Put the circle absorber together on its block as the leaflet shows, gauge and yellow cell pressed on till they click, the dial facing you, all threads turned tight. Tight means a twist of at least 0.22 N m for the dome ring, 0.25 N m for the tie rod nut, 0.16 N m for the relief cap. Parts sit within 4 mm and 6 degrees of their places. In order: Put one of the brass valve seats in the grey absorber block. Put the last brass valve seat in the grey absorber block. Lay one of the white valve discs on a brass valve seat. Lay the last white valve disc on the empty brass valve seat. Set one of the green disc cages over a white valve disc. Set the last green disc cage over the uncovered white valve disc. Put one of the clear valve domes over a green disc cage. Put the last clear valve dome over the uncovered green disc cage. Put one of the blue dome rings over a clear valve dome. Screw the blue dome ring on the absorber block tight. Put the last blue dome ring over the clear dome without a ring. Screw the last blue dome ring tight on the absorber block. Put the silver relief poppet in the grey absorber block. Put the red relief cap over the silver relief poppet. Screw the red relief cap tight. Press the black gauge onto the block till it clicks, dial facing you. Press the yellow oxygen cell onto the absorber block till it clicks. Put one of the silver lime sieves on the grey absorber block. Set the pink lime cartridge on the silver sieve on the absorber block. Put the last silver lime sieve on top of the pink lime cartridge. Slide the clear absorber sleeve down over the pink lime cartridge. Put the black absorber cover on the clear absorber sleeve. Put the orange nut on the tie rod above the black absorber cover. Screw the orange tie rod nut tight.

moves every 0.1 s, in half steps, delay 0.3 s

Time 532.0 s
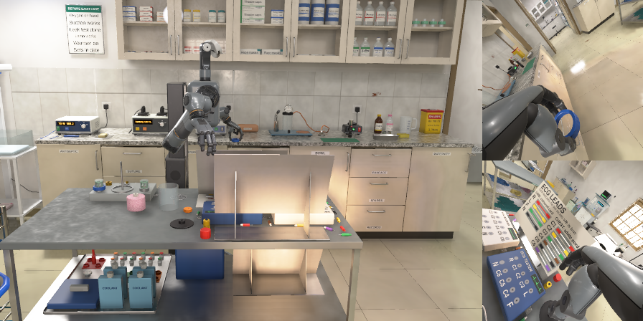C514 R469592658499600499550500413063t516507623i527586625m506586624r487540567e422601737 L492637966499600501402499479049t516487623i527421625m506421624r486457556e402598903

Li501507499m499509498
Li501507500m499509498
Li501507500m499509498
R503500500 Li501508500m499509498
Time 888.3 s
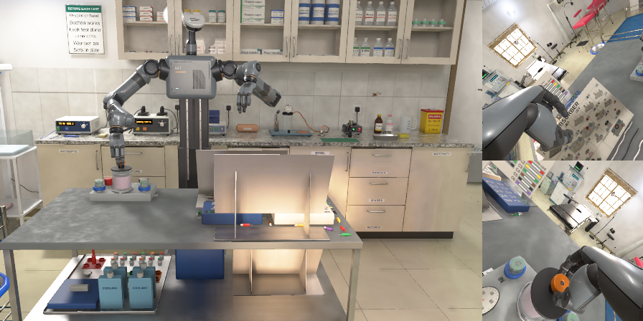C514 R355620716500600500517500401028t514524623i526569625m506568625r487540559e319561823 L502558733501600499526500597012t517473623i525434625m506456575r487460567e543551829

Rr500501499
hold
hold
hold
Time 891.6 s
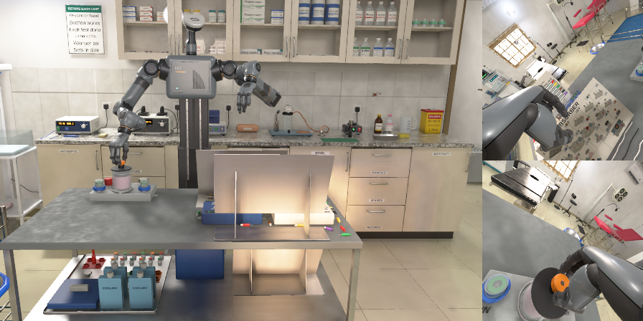C514 R355621716500600500464499407028t515524623i526569625m506569625r486543556e330571824 L502558732501600499526500597012t517473623i525434625m506456575r487460567e543551829

R499502501500524500500t511531489
R497502503501524501500
Rt506529490m500483493
R497500506501506499500
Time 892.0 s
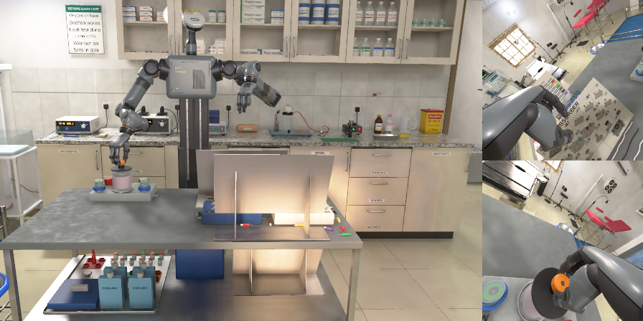C514 R356621716499600499449499414027t518525623i525568624m506569625r486543556e335574822 L503558733501600499526500597012t517473623i525434625m506456575r487460567e543551829

hold
R497502506500504500500t504528490m500482493
hold
hold
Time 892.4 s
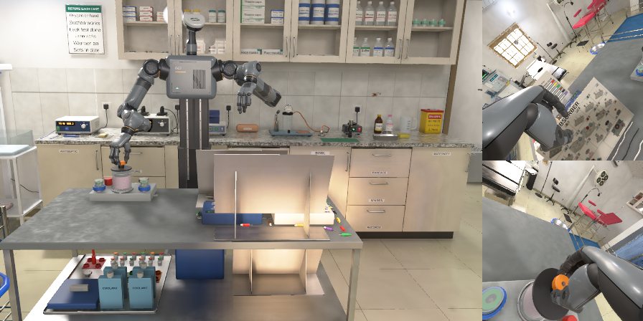C514 R356621716500600500443500418026t520526623i525568624m506569625r486543556e337575821 L503558732501600499526500597012t517473623i525434625m506456575r487460567e543551829

Rt503522493i499489497m500486495
Rt501507498i500496499m500495498
Rt500499500i500501500m500501500
Rt500499500i500501500
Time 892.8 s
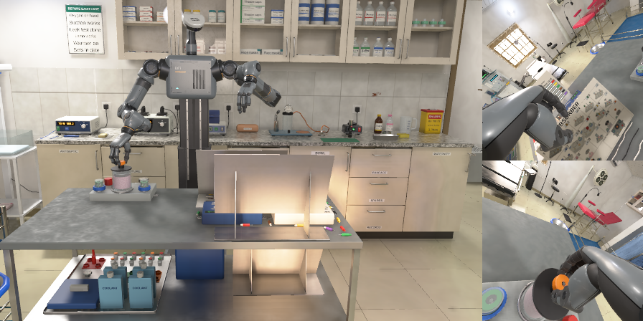C514 R356621716499600499443499418027t519526623i525568624m506570625r486543556e337575821 L503558732501600499526500597012t517473623i525434625m506456575r487460567e543551829

Rt500498500i500501500m500501500
Rt500498500i500501500m500501500
Rt500494500i500504500m500504500r500499502
Rt499493500i501507500m500507499r500499505
Ri501507499m500504499r500499505
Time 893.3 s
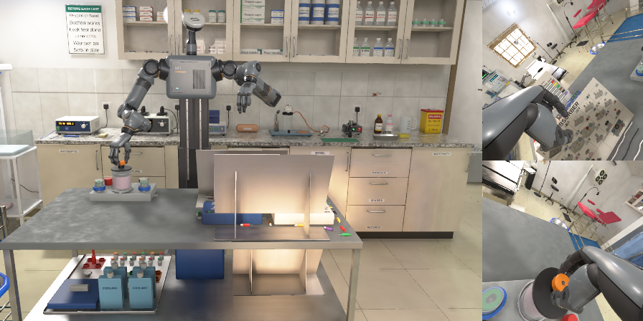C514 R356621716500600500442499419032t519524623i526571625m506573625r486543556e337575821 L502558732501600499526500597012t517473623i525434625m506456575r487460567e543551829

R499498499i500504500r500499505
R499494499t499499500i500499500m500499500r500499505
R500480500r500499505
R500466503t499498500i500500501m500501500
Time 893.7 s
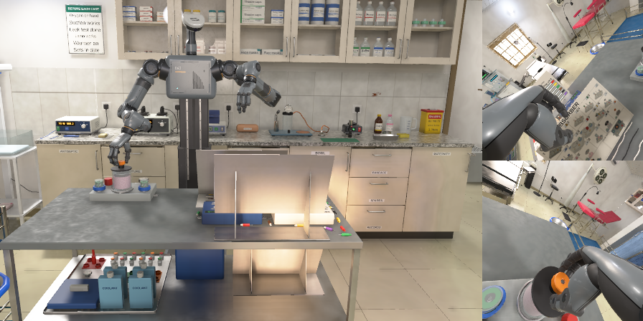C514 R355621717500600500442500419045t518517623i526579624m506578624r487542561e337575821 L502558733501600499526500597012t517473623i525434625m506456575r487460567e543551829

R491462514500504500500i500501500
R481470532500510500500t499497500i500503500m500503500
R467478555500516500500t500496500i500503499m500504500
R455484574500518500500t500497500i500502500m500502500e475500563
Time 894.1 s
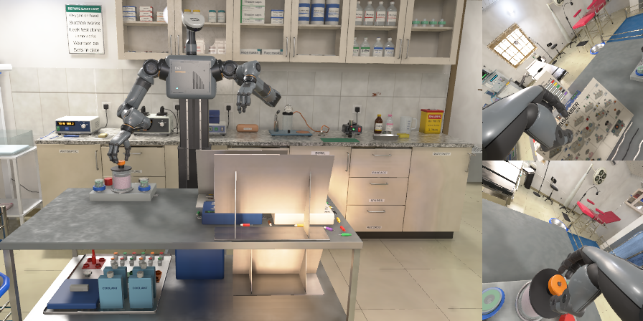C514 R355616717500600500441499419046t517516623i526578625m506578624r487541566e336574822 L502558732501600499526500597012t517473623i525434625m506456575r487460567e543551829

R448490584500518500500t500495500i500504500m500504500e472496575
R448496587503518500500t500498500i500502500m500502500e479494579
R448500587503518500500t500495500i501506500m500506500e485490582
R449504586500518500500t500498500i500502500m500502500e489486583
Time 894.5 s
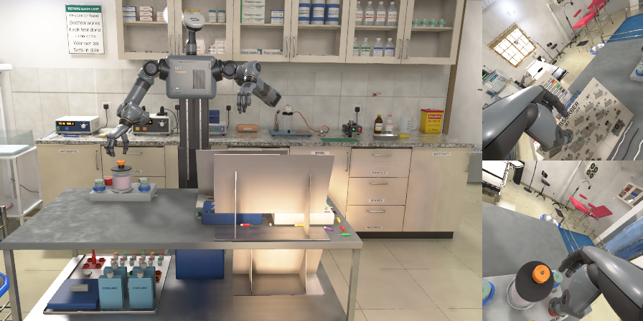C514 R347611730500600499432499426053t517512623i527581625m506581624r487541566e331574835 L503558733501600499526500597012t517473623i525434625m506456575r487460567e543551829

R451508584500518500500t500494500i501506500m500506500e492484583
R449514586501520501500t500498500i500501500m500501500e496482582
R449522583501520501500t500493500i501506500m500506500e503480581
R452530577501518501500t500498500i500501500m500501500e510478574
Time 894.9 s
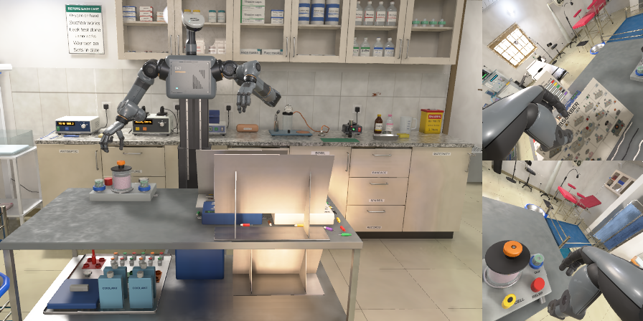C514 R336611749500600499423499436061t517508623i527586625m506586624r487541566e328572854 L502558733501600499526500597012t517473623i525434625m506456575r487460567e543551829

R465538559501516499500t500494500i501506500m500507500e512486552
R478540538500514500500m500505500
R487526518t500496500
R496508504501502501500
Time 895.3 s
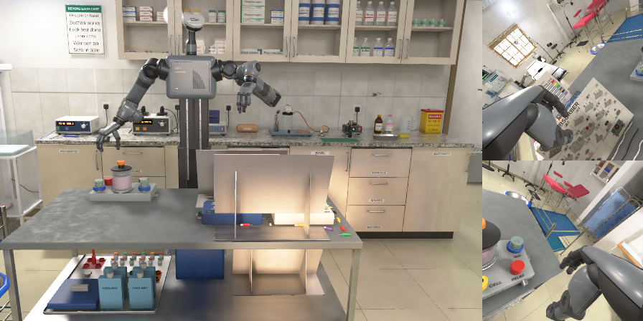C514 R325617767500600500415500448071t517503623i528590625m506590624r487541566e330567870 L502557733501600499526500597012t517473623i525434625m506456575r487460567e543551829

Ri500501500
hold
hold
hold
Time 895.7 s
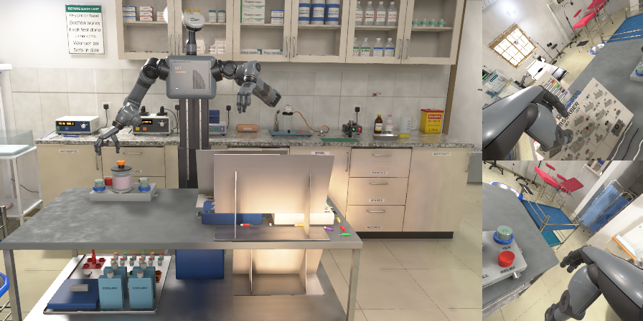C514 R323621770499600500412500452080t517499623i528594625m506595624r487541566e331567872 L502558733501600499526500597012t517473623i525434625m506456575r487460567e543551829

hold
hold
hold
hold
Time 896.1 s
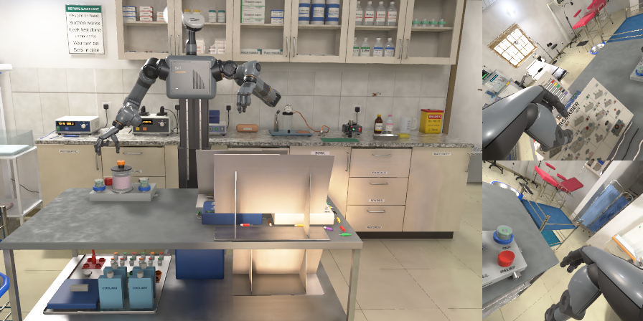C514 R323621770499600500412500452080t517498623i528595625m506595624r487541566e331567872 L502558733501600499526500597012t517473623i525434625m506456575r487460567e543551829

hold
hold
hold
hold
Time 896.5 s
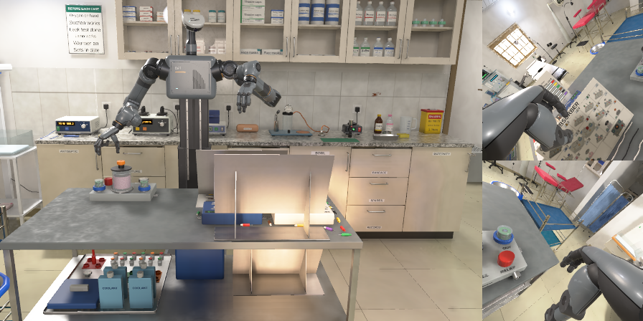C514 R323621770499600500412500452080t517498623i528595625m506595624r487541566e331567872 L502558733501600499526500597012t517473623i525434625m506456575r487460567e543551829

hold
hold
hold
hold
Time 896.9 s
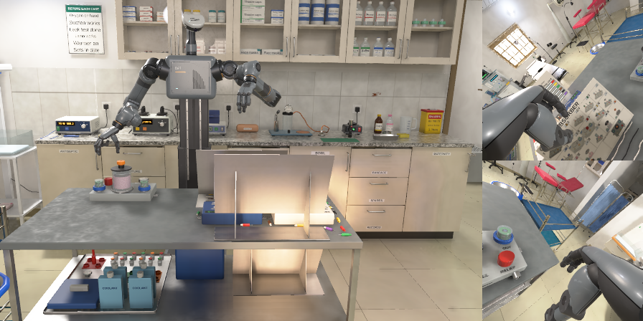C514 R323621770499600500412500452080t517498623i528595625m506595624r487541566e331567872 L502558733501600499526500597012t517473623i525434625m506456575r487460567e543551829

done
